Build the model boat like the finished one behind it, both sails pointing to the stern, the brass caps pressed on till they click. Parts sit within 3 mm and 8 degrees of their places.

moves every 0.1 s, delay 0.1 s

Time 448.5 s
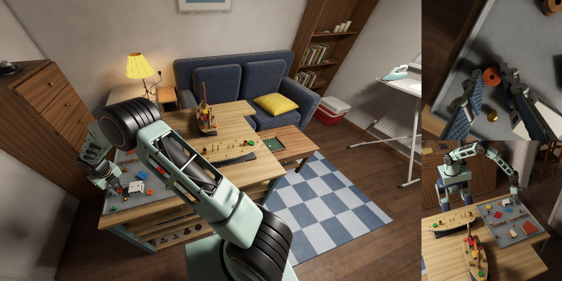C545 R383671333486599507547500588025e459546308 E484545

hold
hold
hold
R500490500
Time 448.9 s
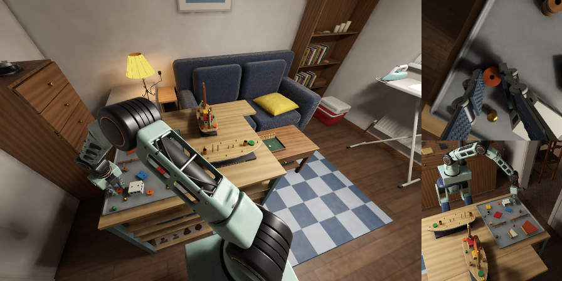C545 R383671333486599507547500588025e459546308 E484545

R501478500
R502464501
R504456502
R507450504
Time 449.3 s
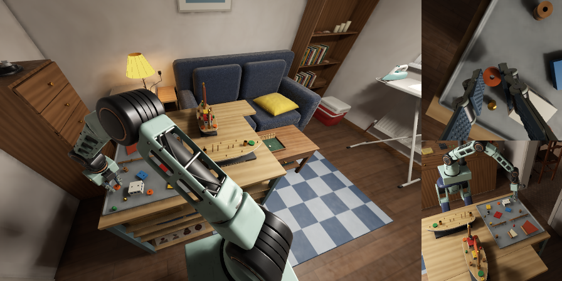C545 R384657333485599508547500588025e464538306 E484545

R512447506
R517448509
R522451511500501499500
R528456515500502499500
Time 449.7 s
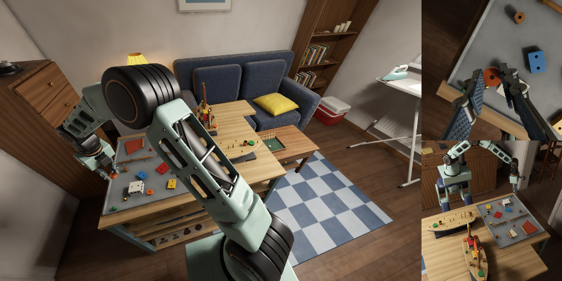C545 R391634337485599508548500588025e476526304 E484545

R533461517499503499500
R538467521499504500500
R542474523500505500500
R546480525500505499500
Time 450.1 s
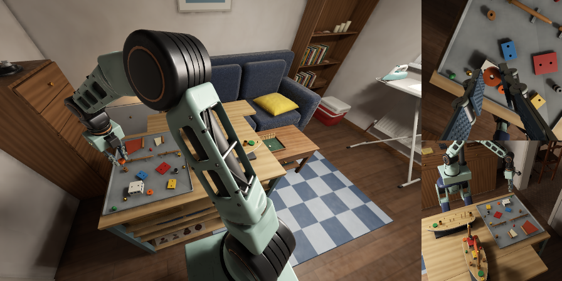C545 R405621344485599508552500586025e486519302 E484545

R547486525500505499500
R549492526500505499500
R550496526500505499500
R549501526500505500500
